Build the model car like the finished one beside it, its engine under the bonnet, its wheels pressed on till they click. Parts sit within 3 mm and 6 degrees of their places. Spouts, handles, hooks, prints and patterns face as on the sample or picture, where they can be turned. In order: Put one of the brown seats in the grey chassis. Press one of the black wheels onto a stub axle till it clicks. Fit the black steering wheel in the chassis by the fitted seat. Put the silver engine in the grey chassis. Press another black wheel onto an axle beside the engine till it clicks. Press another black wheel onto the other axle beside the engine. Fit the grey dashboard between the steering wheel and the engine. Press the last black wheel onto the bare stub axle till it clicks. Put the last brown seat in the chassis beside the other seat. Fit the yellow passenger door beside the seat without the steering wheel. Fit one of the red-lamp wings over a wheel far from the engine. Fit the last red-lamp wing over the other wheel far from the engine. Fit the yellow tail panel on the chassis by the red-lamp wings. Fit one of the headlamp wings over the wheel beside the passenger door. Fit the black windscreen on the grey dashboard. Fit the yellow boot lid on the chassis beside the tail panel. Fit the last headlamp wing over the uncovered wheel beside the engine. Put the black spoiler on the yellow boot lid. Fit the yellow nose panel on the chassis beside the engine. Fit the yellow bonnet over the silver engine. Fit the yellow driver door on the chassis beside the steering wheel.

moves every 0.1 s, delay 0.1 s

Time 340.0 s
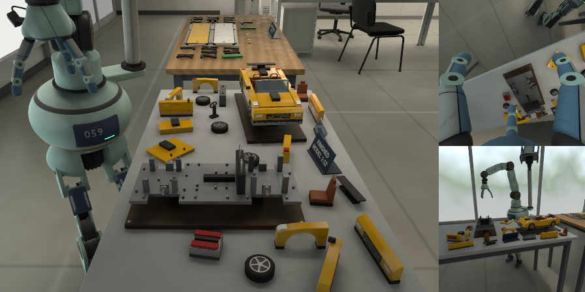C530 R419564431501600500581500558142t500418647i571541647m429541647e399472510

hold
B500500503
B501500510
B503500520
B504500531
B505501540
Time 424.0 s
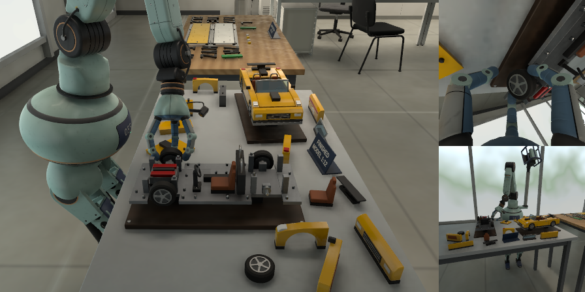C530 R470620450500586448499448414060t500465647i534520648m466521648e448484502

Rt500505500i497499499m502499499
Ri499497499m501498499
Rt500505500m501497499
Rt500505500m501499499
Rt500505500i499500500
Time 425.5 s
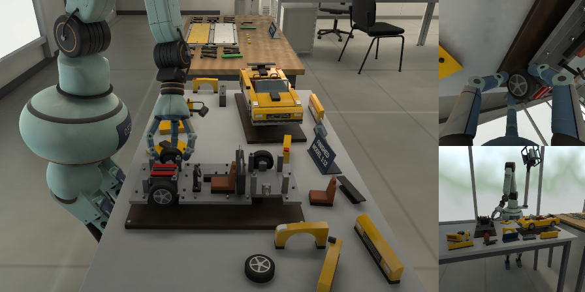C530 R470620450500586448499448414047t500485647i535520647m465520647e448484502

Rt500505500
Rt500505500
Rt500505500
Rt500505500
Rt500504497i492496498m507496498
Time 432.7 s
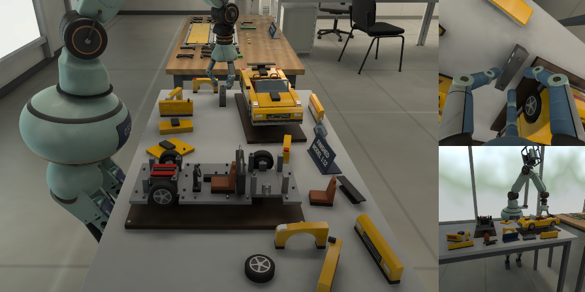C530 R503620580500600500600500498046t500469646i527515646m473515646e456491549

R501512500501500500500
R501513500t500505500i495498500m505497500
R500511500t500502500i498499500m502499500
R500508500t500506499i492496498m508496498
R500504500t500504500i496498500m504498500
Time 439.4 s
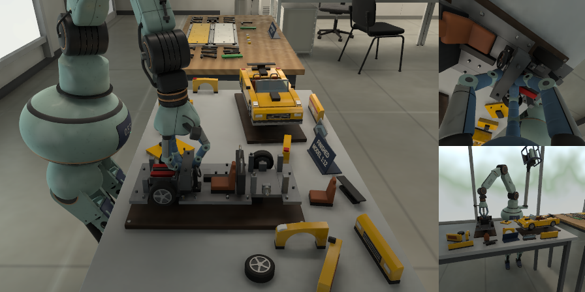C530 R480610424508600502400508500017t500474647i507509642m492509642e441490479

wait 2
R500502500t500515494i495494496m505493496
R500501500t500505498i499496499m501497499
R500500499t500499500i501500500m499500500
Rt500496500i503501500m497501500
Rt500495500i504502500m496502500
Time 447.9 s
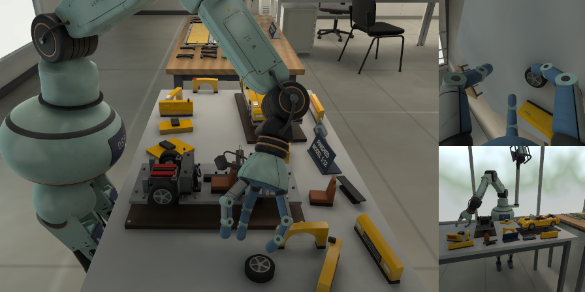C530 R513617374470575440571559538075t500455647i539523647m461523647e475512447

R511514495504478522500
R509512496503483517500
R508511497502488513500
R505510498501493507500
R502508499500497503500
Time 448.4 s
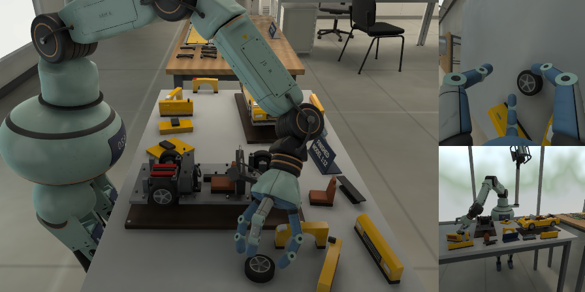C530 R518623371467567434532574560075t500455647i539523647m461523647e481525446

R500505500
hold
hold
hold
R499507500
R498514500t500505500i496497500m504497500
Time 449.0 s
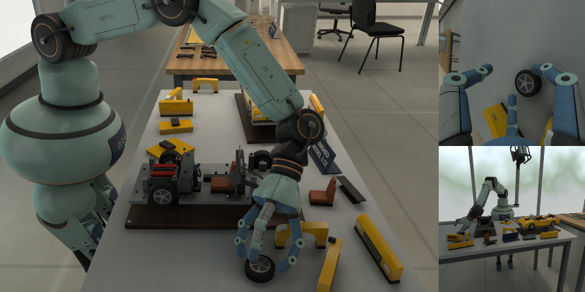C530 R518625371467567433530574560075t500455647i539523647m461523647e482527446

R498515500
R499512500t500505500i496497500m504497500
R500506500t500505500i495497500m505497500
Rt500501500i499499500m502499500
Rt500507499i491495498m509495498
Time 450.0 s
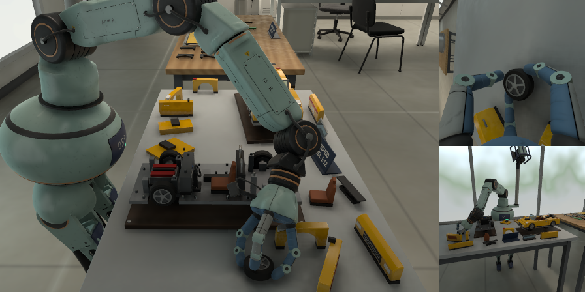C530 R517631371467567433530574560047t500476642i533512645m467511645e483531445

R500491500t500503501i498504500m502503500
R500488501i498502500
R500488501t500505500i499501500m501501500
R501490501501500500500t500505500
R501491501503500500500t500505500i499500500
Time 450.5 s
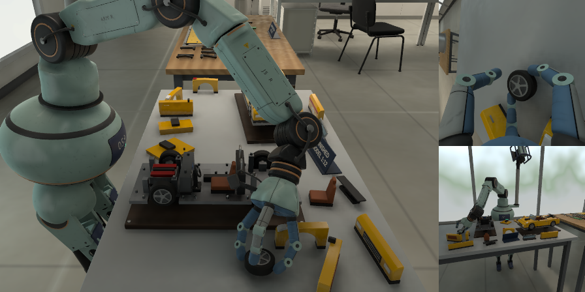C530 R518626371467567433530574560055t500472647i535520647m466519647e482527446

R501490502506499500500t500505500
R501489503509499500500t500505500
R501488504512499500500t500505500
R502487507515498499500t500505500
R502488509519497499500t500505500
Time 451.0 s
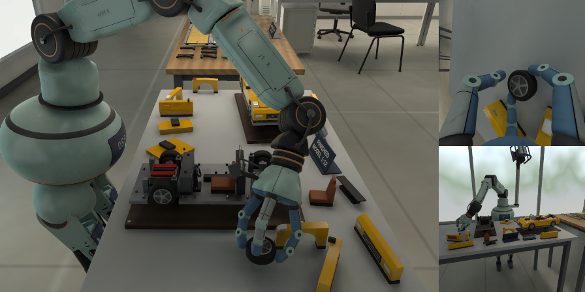C530 R518621373468575442529566570051t500480647i535520647m466520647e479522445

R503489510522496498500t500505500
R503492511523496497500t500505500
R503494512523496497500t500505500
R504496513524495496500t500505500
R504498513524494495500t500505500
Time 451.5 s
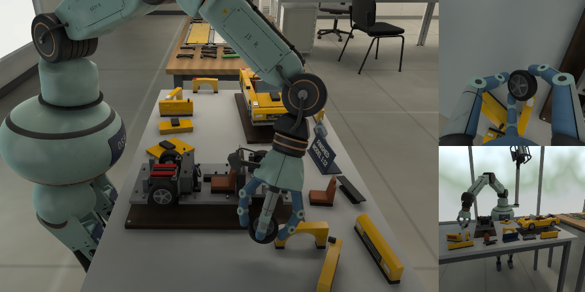C530 R520616380474593473525533591046t500487647i535520647m466520647e474516441

R503499512524495494500t500505500
R503500512524495493500t500505500
R503501512523494492500t500502499i496498499m504498499
R503501513521495493500t500507495i487493496m513493496
R503501513520496493500t500513491i477487492m523487492
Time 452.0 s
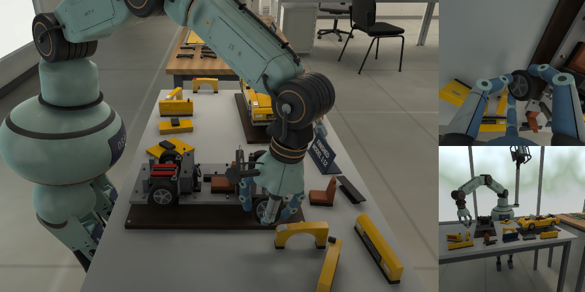C530 R523616388487598514515489598041t500494647i535520647m466519647e470521433

R503502512517496493500t500517488i471484488m529484488
R502503511515496493500t500514491i471487488m528487488
R502503511513497494500t500512492m528488488
R502503509510498495500
R501504508508499496500
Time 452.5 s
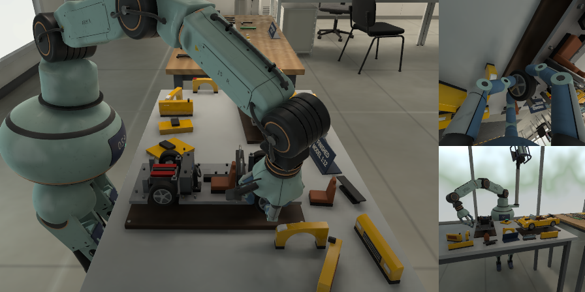C530 R524616395496591542504458591033t500499643i533516646m468515646e469529426

R501504507507499497500t500511493i471489489
R501505505505499498500
R501506503
R500505502501500499500m529489488
R500504501
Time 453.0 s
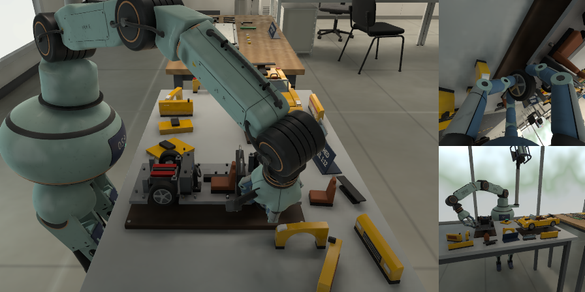C530 R525619399500586551500449586033t500499643i533516646m468515646e469534425

Ri470490488m529490488
hold
hold
hold
Rt500510494i470490488
hold
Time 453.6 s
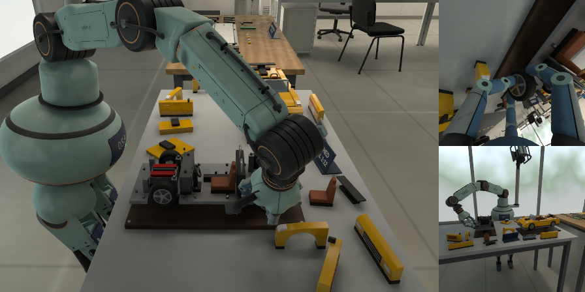C530 R525620399501586552500448586033t500499643i533516646m468516646e469534424

Rm530490488
hold
hold
R500501502505500500500i469491488
R500502503509499500500t500509494
R500503503507499500500
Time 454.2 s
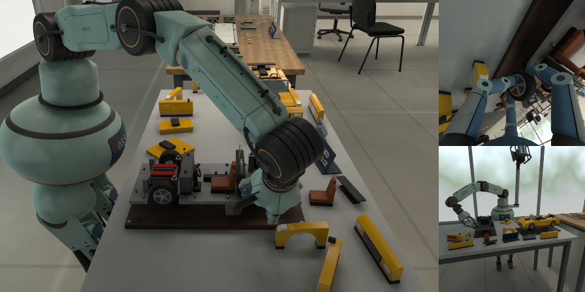C530 R525620400500583556500444583033t500499643i533516646m468516646e469536424

R501501504503500500500i469490487
R500500506m531491487
R500500506
R500500507t500508495m530491488
R500500508i469491488
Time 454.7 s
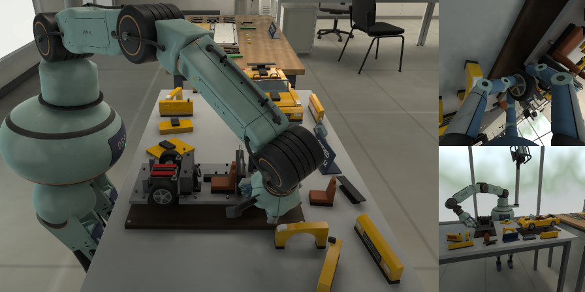C530 R525621402500581559499441581033t500499643i533516646m468516646e469539423

R500499509
R500499512
R500499514
R500499516t500515490i473491490m527488489
R500499519
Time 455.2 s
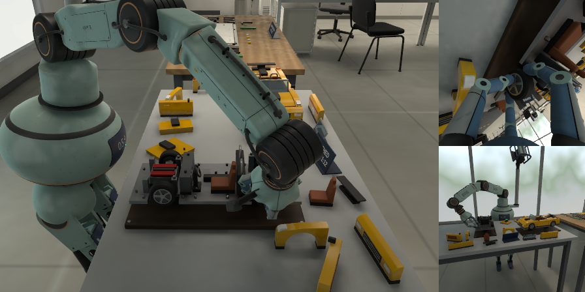C530 R525620405500581558499442581033t500495645i532511645m468513646e469534425

R499499520
R499500520
hold
hold
R500501506501500500500
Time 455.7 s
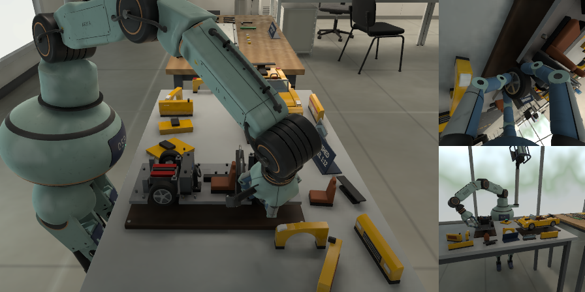C530 R525619406500582557500443582035t500491645i532507644m467508645e469530427

R500501496t500517492i482494494m521496493
R500500495500500500500t500504498i493498498m507497498
R500499496t500496501i501497499m499498499
R500498497t500493501i502498499m497498499
R500496497t500492501i504499499m495499499
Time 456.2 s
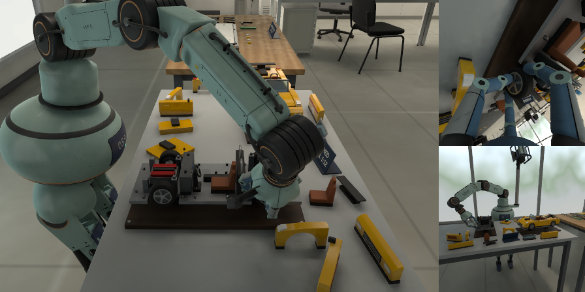C530 R525619405499582557499443582036t500492645i533511646m467512646e469534426

R500490497t500470501i513510500m486509500
R500483498i513515501m487514500
R500474499t500478500i506512501m495511500
R501467499i497505501m503504500
R501471499i492499500m508498500
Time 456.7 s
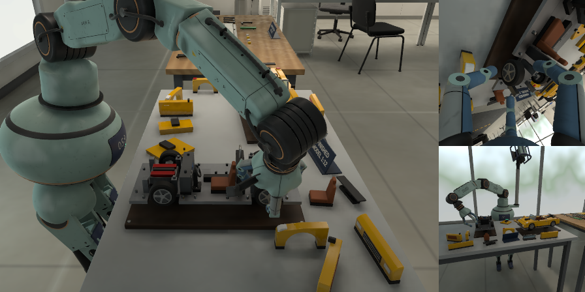C530 R525610403500582557500443582077t500461646i545523646m455523646e468530426

R503480501500502501500i491497500m509497500
R510487506498507503500m507498500
R519491512495513505500t500505500i496498500
R526494517491523509500t500511500i490495500m510495500
R530496520489532511500t500511500i490495500m510494500
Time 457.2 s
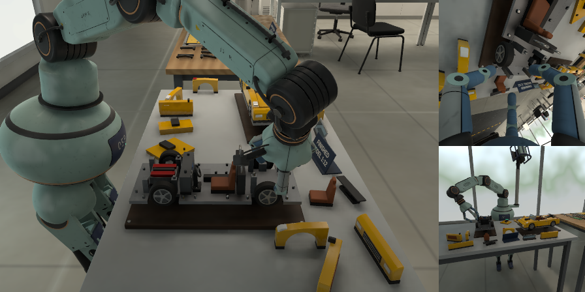C530 R531601407503585552516448584063t500462646i535520646m465520646e468523429

R532498521488538511500t500511500i490495500m510494500
R531499521487542510500t500504500i491495500m508495500
R531500521488545508500t500504500i496498500m503498500
R531501521489546505500i496498500m503498500
R530506521491545502500t500503499i497498499m503498499
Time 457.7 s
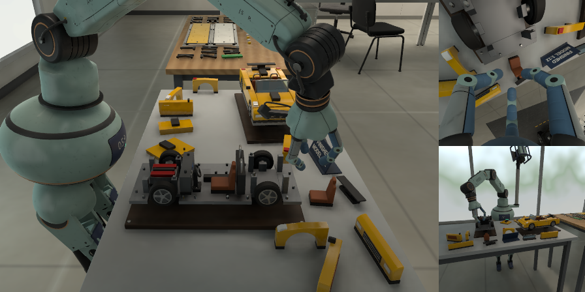C530 R549601417516596525579473554037t500474646i523514646m477513646e472509444

R529510520493542500500t500509496i489493495m512493495
R524515517494535498500t500503499i496498499m503498499
R519518513496528497500t500508498i490494496m510495496
R512519508498520498500t500498502i501501502m499501502
R507518504498512498500t500495503i505503503m495503503
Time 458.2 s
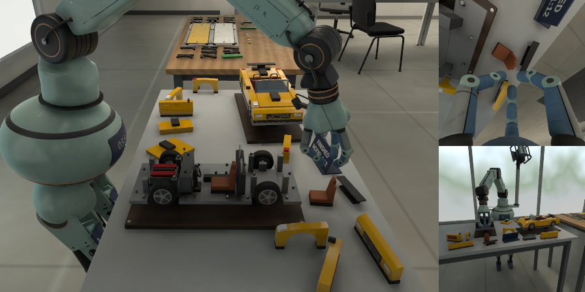C530 R562608426525597500597475497018t500482644i514509643m485509643e476506457

R503516502499505499500
R500513501t500496501
R500508500500500500500
hold
Ri501500500
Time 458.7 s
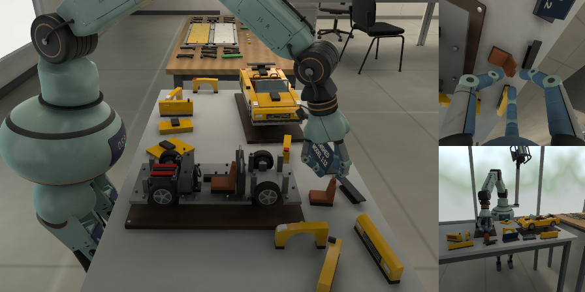C530 R563615426526597497596474490032t500476647i520512647m479512647e479509458

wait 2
R499507500
R499514501t500506500i495497500m504497500
R500515501t500510500
R500511501t500505500m505497500
R500506500t500505500i495497500m505498500
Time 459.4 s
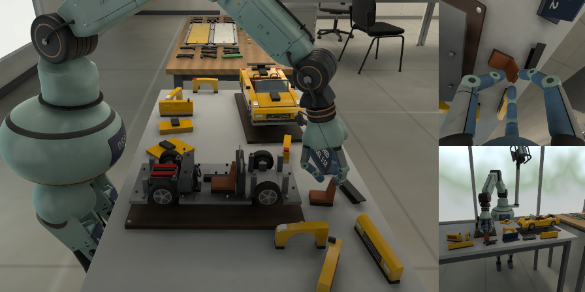C530 R563619427526597497596474490025t500481647i518510647m481510647e480512457

Rt500505500i495497500m505498500
Rt500505500i495497500m501500500
Rt500505500i499500499
Rt500505500i500500499
Rt500505500
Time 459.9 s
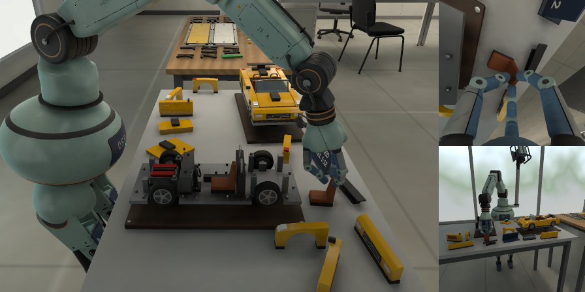C530 R563620427526596497596474490016t500488647i514508647m483509647e480512457

Rt500505500
Rm501499500
Rt500503498i494496497m507496497
Rt500507495i487492493m514492493
Rt500512491i480489488m520489488
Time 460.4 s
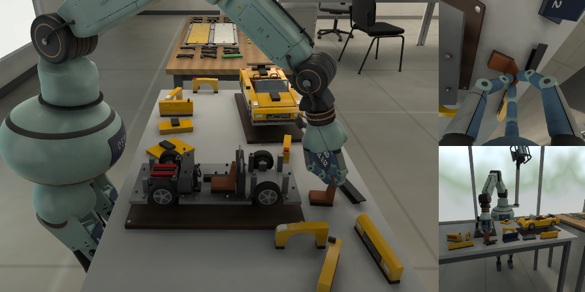C530 R563621427526596497596474490012t500495646i515509647m484509647e480512457

Ri480490488m520490488
hold
R500499500t500509494
R500493500
R500483500i480493489
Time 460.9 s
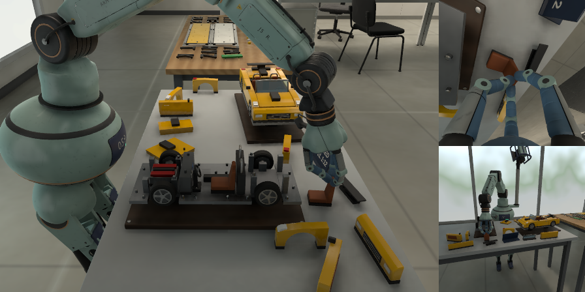C530 R563620427526597497596474490006t500497644i514505645m486506645e480512457

R498466500
R496452500
R491441501500499500500
R484438502
R473440503500498501500
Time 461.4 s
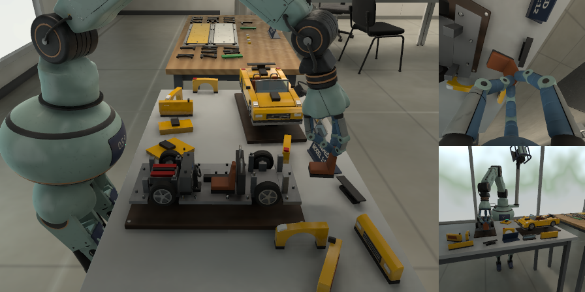C530 R560597427527596497596473491006t500497644i514505645m486506645e473501460

R461446503500497501500
R449460504m520493489
R440474506501498501500
R435488506501497501500
R433498506500497502500
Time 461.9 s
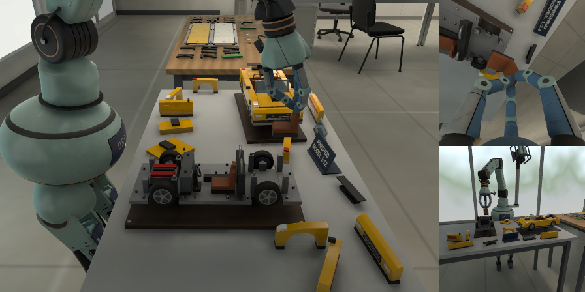C530 R535575429527596499596473495006t500497644i514505645m486506645e452479466

R435508506500497502500
R438517506
R453528505500498501500
R470537503
R488541501
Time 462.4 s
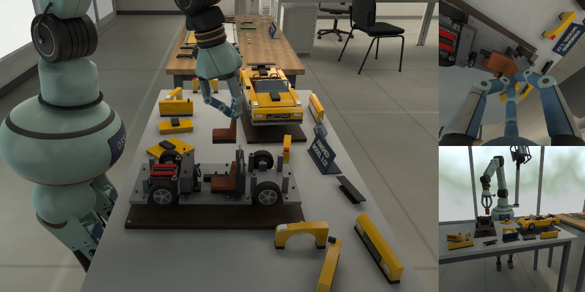C530 R504584432526597499597474500006t500497644i514505645m486506645e434468472

R500538501
R504528500
R503517500
R501507500
Rt500509495i479494489m521494489
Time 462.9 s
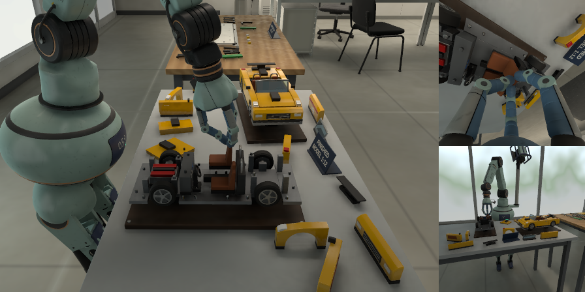C530 R504599432525597499597475500006t500497644i514505645m486506645e442473467

R500500500
hold
hold
Rm521493488
Rt500508495
Ri479493488
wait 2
R502501500500500501500
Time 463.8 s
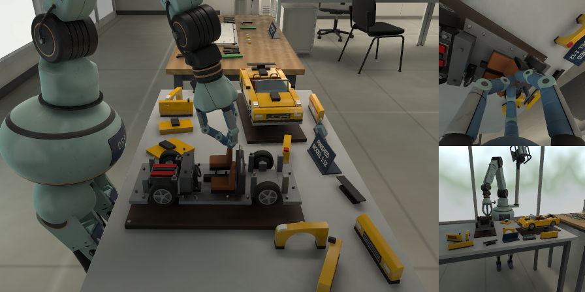C530 R504599432525597499597475500006t500497644i514506645m486506645e443473467

R504502499
R504503499500501501500m521494488
R502503499
R501505499
R500507500
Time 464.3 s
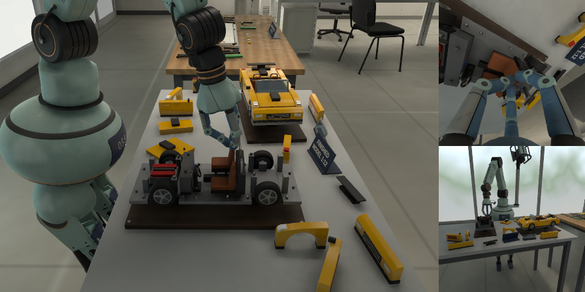C530 R505601432524597499597476499006t500497644i514506645m486507645e444474466

R500508500i478494488
R500507500
R500507500
R499508500
hold
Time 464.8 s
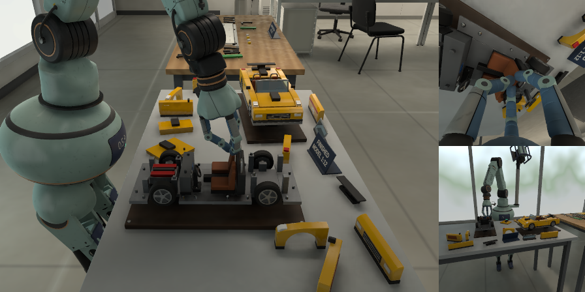C530 R506604432524597499597476499006t500497644i514506645m486506645e446476464

R500504500
Rt500507496
hold
Rt500505497i484494492m516494492
R500502500t500502499i494498498m506498498
R499500500t500499500i501500500m499501500
Rt500497500i503502500m497502500
Rt500495500i504502500m496502500
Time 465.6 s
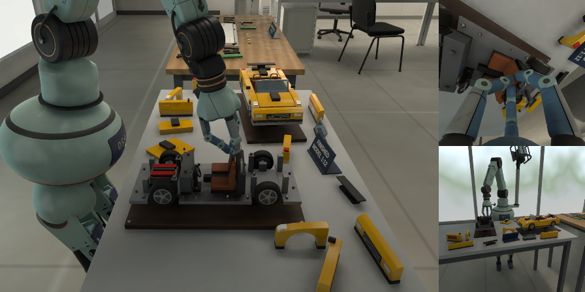C530 R505604432524597499597476499009t500497644i515507646m484508646e446476464

Rt500484501i508505500m493505500
Rt500485502i509506501m492506501
Rt500488502i507506501m495505501
R500498500i500501501m501500501
R500493500t500497501i496498501m504498500
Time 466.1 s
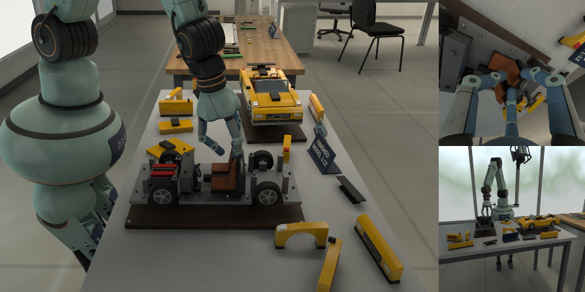C530 R505605432524597499597476499033t500480646i524513646m476513646e446476464

R500487500
R500485503
R499486507500501500500
R497491519501503501500
R495496532502506501500t500494500i505503500m495503500
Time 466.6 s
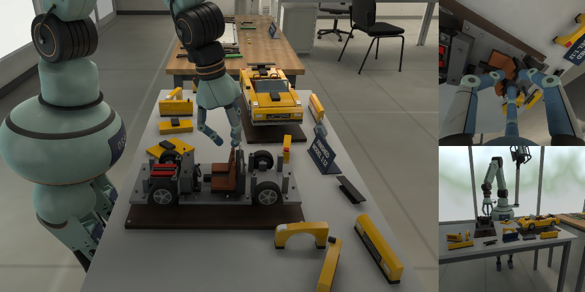C530 R505598434524597499597476498029t500478646i520511647m480511646e443473467

R493502548503511502500t500493500
R491505558504516502500i505503500
R490507562504520503500
R488509564505523504500
R486509562505524504500
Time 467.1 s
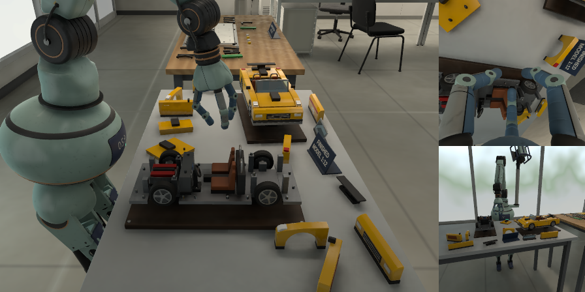C530 R500600463519598498593481470041t500471646i525514647m475514646e439469478

R484509561505526504500
R482509560505527504500
R480509560505528504500
R477509561505529504500
R474509561505529504500
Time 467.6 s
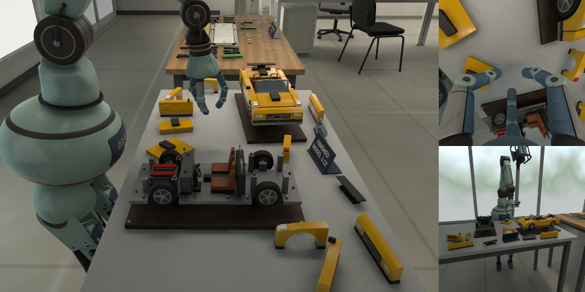C530 R490605495511599499569491428041t500471646i525514647m475514646e438468489

R471509560504528505500
R469509558503526505500
R467509558502525504500
R468509555502523504500
R470510550502519503500
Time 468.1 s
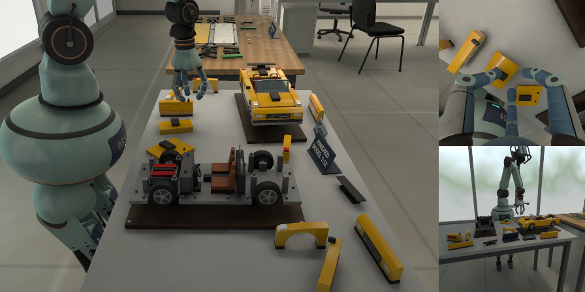C530 R474609527504600499527498404041t500471646i525514647m475514646e438470502

R475509543502514503500
R480509534502510502500
R486509526501506502500
R492509515501503501500
R496509506
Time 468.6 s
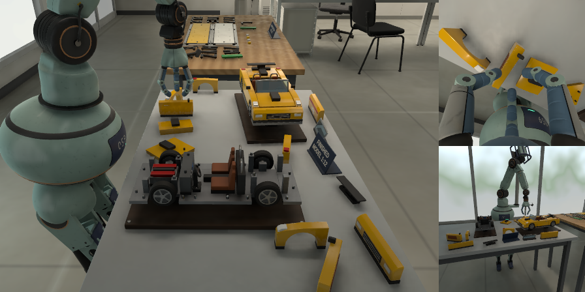C530 R462614546500600500507500400041t500471646i525514647m475514646e439473515

R499505502
hold
R500500500
hold
R500501500
R501506499
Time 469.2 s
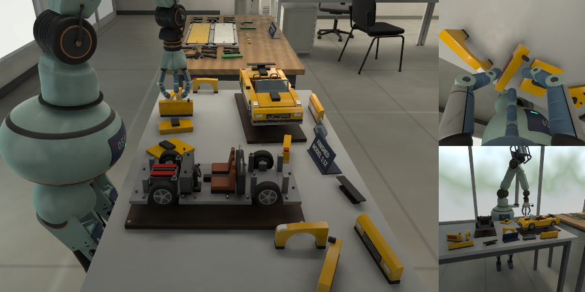C530 R462616547500600501506501400041t500471646i525514647m475514646e440475517

R501511499
R501515500
R501516500t500506500i495497500m505497500
R500514500t500510500m509495500
R500510500t500505500i495497500m504498500
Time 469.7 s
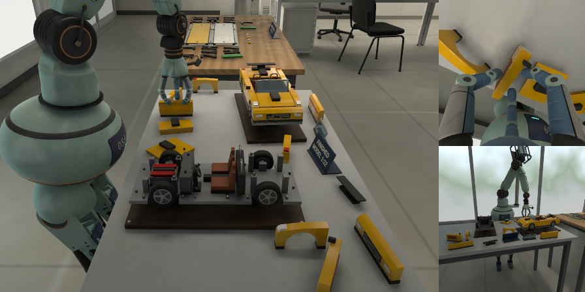C530 R462623547500600501506501400037t500474647i523513647m477513647e444478521

Rt500505500i494497499m504498500
Rt500499500m499500500
Ri495496500
Ri495496500
Ri495496500
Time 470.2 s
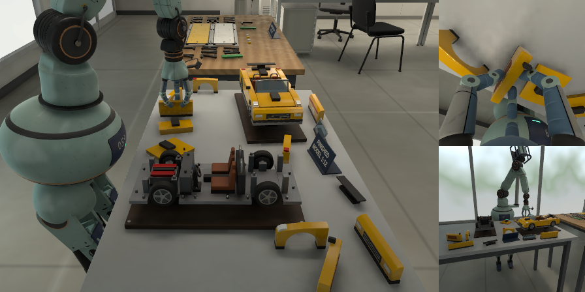C530 R462625547500600501506501400029t500476647i518511647m480512647e446480522

R500500500500500501500t500508497i493495496m508495497
Rt500515494i486491491m516490492
R500499500t500520490i481488486m522487487
R500493501t500519491i484487488m516488490
R500487500t500520491i489486492m509489494
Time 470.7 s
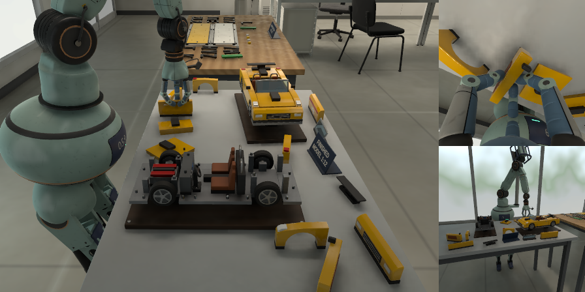C530 R462624547499600501506501400015t500478646i507510643m492510642e446480522

R500485498t500519492i494486494m504488496
R501485496500499500500i494485494
R504487488500495500500t500519491i495484493m503487495
R507489479500490500500
R511490468499482500500i496484494m502487496
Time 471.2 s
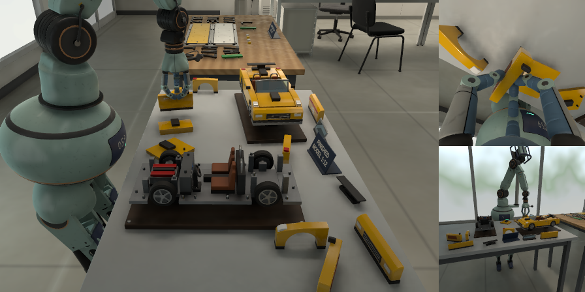C530 R463617543500600501511501401014t500477647i507509643m492509643e442475516

R514490460499474500500
R515491456499467500500t500520490i498483494m501487496
R516492455498462500500
R515494455498459500500
R515494456498457500500t500521490i499483495m500487497
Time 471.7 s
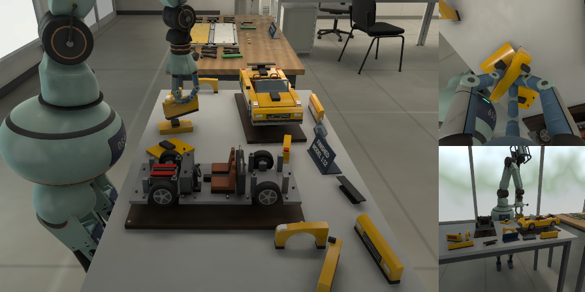C530 R471612521500600499564499423014t500477647i507508643m492508643e440471503

R515494459498458501500
R514494459498457501500t500522489i500483495m499486497
R514495460498456501500
R514494460498455501500
R514494460498456502500
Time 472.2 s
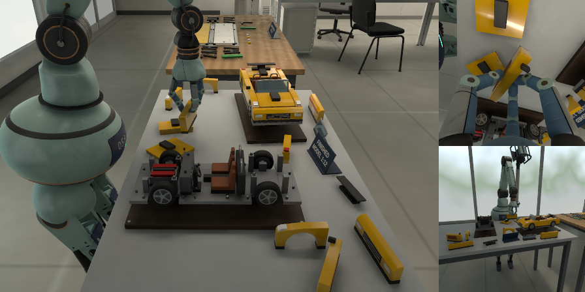C530 R479609498500600497600500492014t500476647i507508643m491508643e440469493

R514494460498456502500
R515495459498455502500
R515495458498455502500
R516494456498456502500
R516494455497457503500
